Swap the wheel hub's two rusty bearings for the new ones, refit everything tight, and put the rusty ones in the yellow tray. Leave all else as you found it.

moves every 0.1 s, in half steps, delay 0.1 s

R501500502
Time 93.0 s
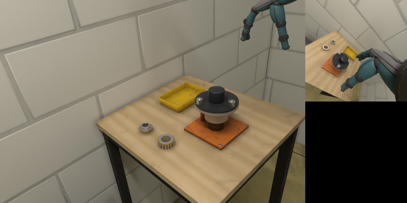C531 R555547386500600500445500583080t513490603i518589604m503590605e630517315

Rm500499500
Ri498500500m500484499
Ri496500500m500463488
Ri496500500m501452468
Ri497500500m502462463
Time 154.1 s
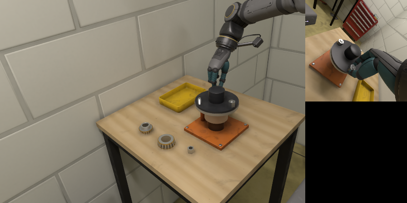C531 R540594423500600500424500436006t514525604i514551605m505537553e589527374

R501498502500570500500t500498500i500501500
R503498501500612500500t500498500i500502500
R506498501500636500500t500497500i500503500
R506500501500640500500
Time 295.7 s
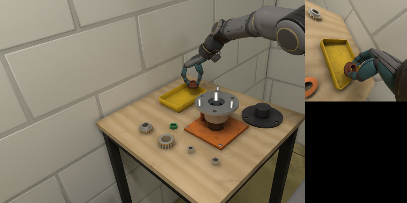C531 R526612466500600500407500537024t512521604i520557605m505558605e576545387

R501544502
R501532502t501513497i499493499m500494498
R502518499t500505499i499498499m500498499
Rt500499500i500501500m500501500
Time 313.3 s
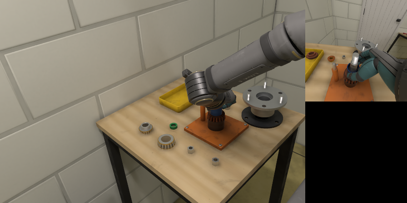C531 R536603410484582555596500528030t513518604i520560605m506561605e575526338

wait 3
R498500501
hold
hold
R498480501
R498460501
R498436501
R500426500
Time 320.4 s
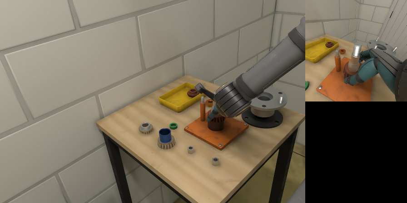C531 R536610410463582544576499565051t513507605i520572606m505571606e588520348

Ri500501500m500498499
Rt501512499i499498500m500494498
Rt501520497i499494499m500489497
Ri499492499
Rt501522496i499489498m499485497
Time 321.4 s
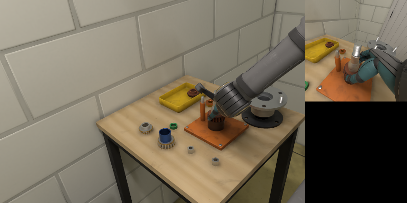C531 R536607410463582544576499565046t513510605i520569605m505569605e590520348

R500422500
R500416500
R500414500
R499414503500498500500
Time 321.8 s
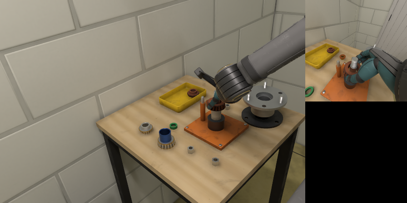C531 R536596410463582544576500565046t512510605i520568605m505569605e598518347

R498420508500494500500
R487440531500482500500
R474466558500470500500
R454502593500462500500
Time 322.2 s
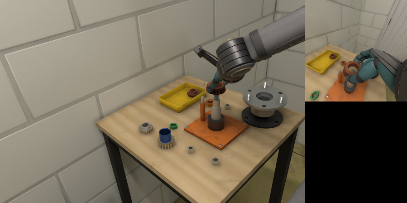C531 R534583413460582540570500571046t513510605i520568605m505569605e603517346

R442532618500458500500
R435556633501458502500
R432570637501458502500e392530548
R434576635501458502500
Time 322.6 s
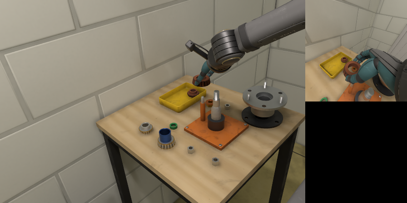C531 R525589430452582531554500584046t513510605i520568605m505569605e590520352

R435578630501460502500
R444576617501460502500
R455572598501464502500t500523496m501487498
R470562566501470502500
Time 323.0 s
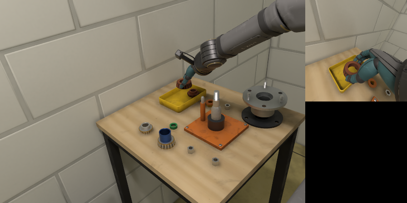C531 R514601451447582519533500594046t513510605i520568605m505569605e576529365

R483550540501478502500
R492532517499486503500
hold
hold
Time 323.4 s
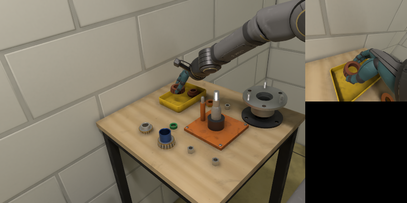C531 R511609457444582512521500598046t511510605i520568605m506570606e574533371

hold
R501500502500500500500
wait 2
Rt503523496m499486497
hold
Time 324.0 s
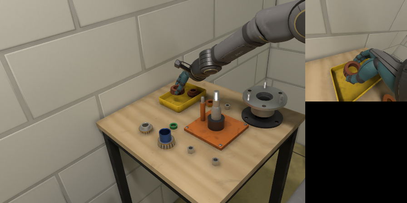C531 R511610457444582512521500598046t511510605i520568605m506570606e574533371

hold
R502514499
R502530499
R502546499
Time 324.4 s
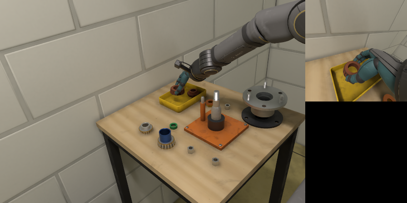C531 R511612457444582512521500598046t512510605i520568605m505569606e573534371

R500550500
R500542500
R500532500t501517497i500493500m500490498
R500518500t500506500i500498500m500496500
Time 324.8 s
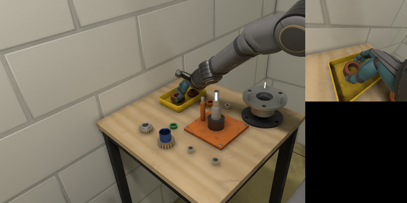C531 R511619457444582512521500598046t512510605i520568605m505569606e566538370

Rt500499500i500501500m500501500
Rt500499500i500501500
Rt500499500i500502500m500502500
Rt500498500i500503500m500502500
Rt500494500i500506500m500506500
Rt500493500i500507500m500509500
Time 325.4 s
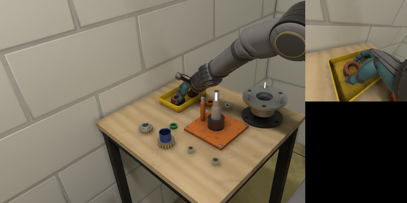C531 R511620457444582512521500598054t512506605i520572605m505572606e565539369

Rt500495500m500510500
R501498502m500508499
R501484502
R500464500t500497500i500503500m500505499
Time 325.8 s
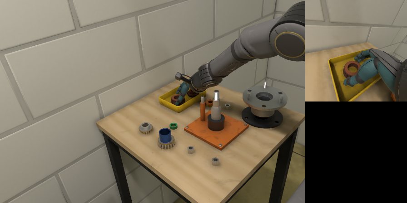C531 R511620457444582512521500598066t512501605i520577605m505582605e565539369

R500440493500508500500t500496500i500504500m500501500
R497428481500520500500m500499501e530464477
R487436448499536498500e504470442
R476452410499552498500m500498500e482480416
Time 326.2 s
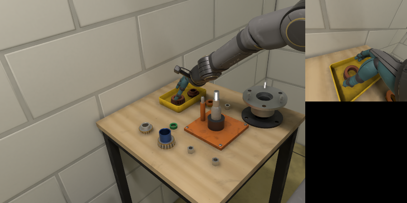C531 R510610455445582517530500595072t512497605i520581605m505583605e570533367

R467472375500560500500
R464484356500562500500
R461494348502558499500
R460502346500556500500
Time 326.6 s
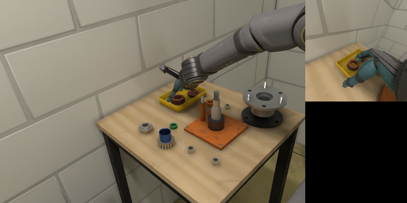C531 R505606433454582534560500580072t512497605i520581605m505582605e566532352

R461508348500552500500
R462512352500548500500
R466520366500538500500e461538452
R469528386499528498500e464538457
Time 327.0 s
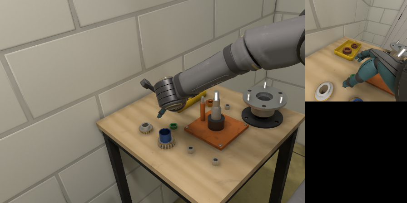C531 R498607409465582546579500561072t512497605i520581605m505582605e561536344

R480534420
R489536452499508498500
R496528479
R499516491
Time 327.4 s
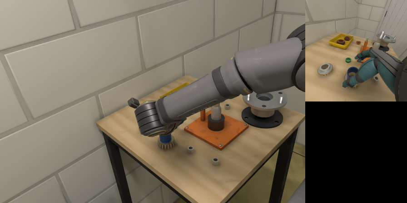C531 R496613399469582548583500555072t512497605i520581605m505582605e557541340

hold
hold
hold
hold
hold
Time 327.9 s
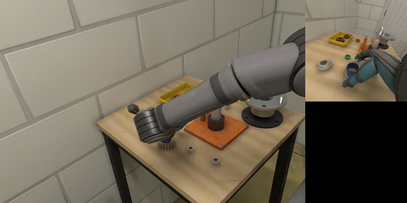C531 R496614398469582548584500555072t512497605i520581605m505582605e556541339

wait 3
R501514502
R502530503
R502542503
R502542503t500502500i500497500m500497500
R501528502t500507500i500491500m500491500
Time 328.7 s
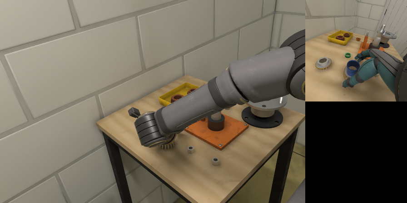C531 R496619398469582548584500555072t512497605i520581605m505582605e554543340

Rt500511500i500488500m500488500
Rt500510500i500488500m500488500
Rt500509499i500490500m500489500
Rt500509500i500495500m500501500
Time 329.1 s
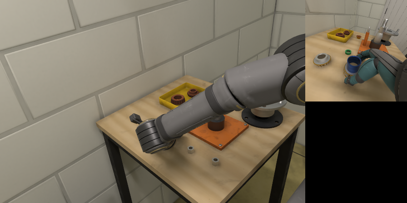C531 R496621398469582548584500555050t512507605i520569605m505570605e554544340

Rt500502500i500499500m500499500
Rt501511499i499496499m500496499
Rt502519498i499491499m500489498
Rt502521497i499490499
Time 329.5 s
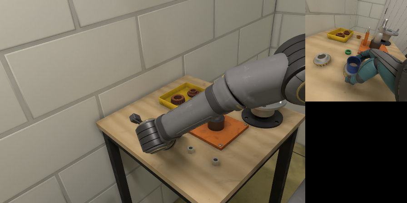C531 R496621398469582548584500555048t512508605i520568605m505569605e554544340

Rt502522496i499487498m500487497
hold
Rt501522496
R501490502501498502500
R501472502
R507448503501502502500
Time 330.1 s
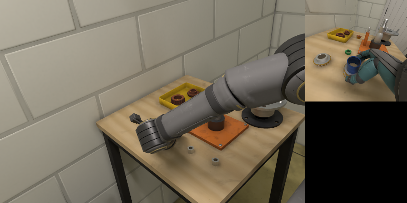C531 R496620398468582548583500556046t512509604i520567605m506568605e554543339

R515424504500508500500
R534404511500516500500
R558386519500522500500e551446504
R584380525500526500500e567438506
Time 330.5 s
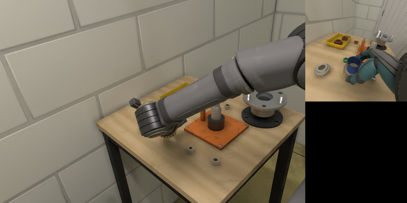C531 R500606400471582550587500550046t512509604i520567605m506568605e560537341

R604380529500526500500e579436507
R616390533499526498500e585438513
R624402538500528500500
R618422536500530500500t503523497m499488498
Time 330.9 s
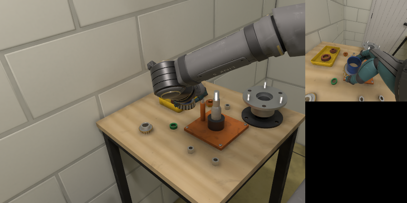C531 R521586405480582554594501534046t512509604i520567605m506568605e574526342

R609448533500530500500
R585478527499526498500
R557508517501520497500
R531520511501514497500
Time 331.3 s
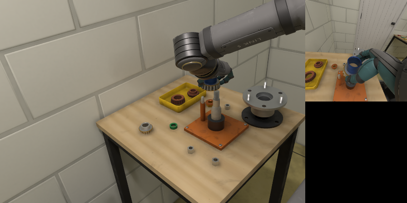C531 R535582409488582556598500521046t513508605i520567605m505568605e583522345

hold
R504506502500504500500
hold
hold
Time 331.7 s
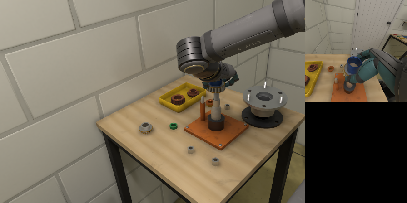C531 R536584410490582557598500518046t513508605i520567605m505568605e582522345

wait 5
R502510503494500499500
R505524504491500497500
R505542504
R504552502
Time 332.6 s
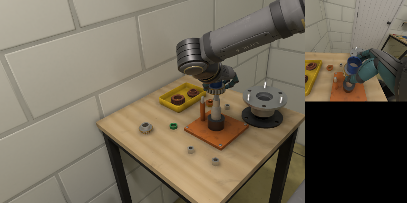C531 R536587410491584554598499518046t513508605i520567605m505568605e580523345

R501560502
R500562500t501523496
R500554500
R503544501
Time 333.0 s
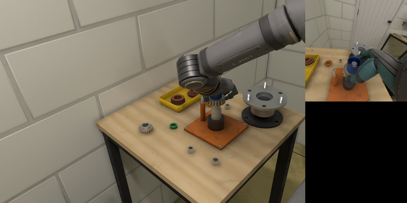C531 R536599410491584553598499518046t513508605i520566605m505568605e576525345

R503534501
R501530502
R501528502
R500528500
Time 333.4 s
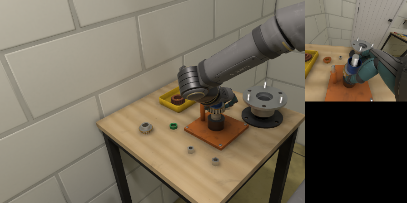C531 R536604410491584553598499518046t512509605i520567605m505568605e574526345

R500528500
R500528500e484510494
R500524500
R500518500
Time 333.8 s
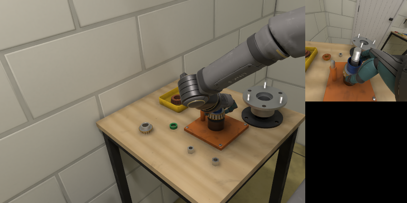C531 R536608410491584553598499518046t513509605i520567605m505568605e571528345

hold
R500506500
hold
hold
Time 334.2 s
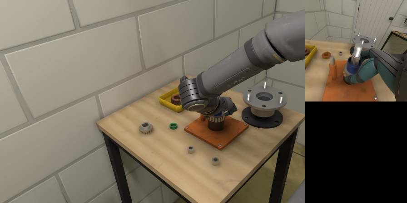C531 R536610410491584553598499518047t513508605i520568605m505569606e570528344

hold
Rt500512499i499494500m500494499
Rt499500500i500499500m500499500
Rt500499500i500501500m500501500
Rt500498500i500501500m500501500
Rt500498500i500502500m500502500
Rt500497500i500502500m500502500
Rt500493500i500509500m500509500
Rt500495500m500507500
Ri500506500
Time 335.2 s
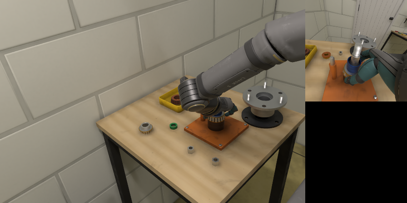C531 R536610410491584553598499518062t513502605i521576606m505576606e570528344

hold
hold
R499480503
R501458502t500496500i499504500m500504500
R503430501506502501500t500491500i499509500m500509500
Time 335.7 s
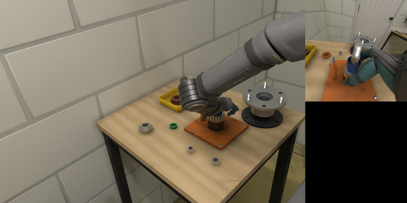C531 R536608410491584553598499518064t513501605i521578605m505578606e572527345

R509412499514504503500t500489499m500511500
R527400489527512504500i500507499
R549400479542516506500
R577430468554522505500
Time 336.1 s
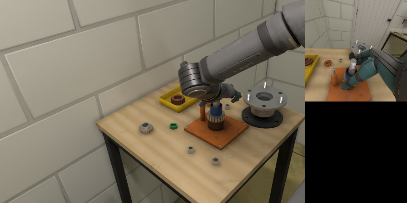C531 R538594409492579561599499515080t513490603i520587605m505589606e581523344

R596474460561524505500
R608528457563526504500
R609570458562524502500
R600600467557524498500e422534458
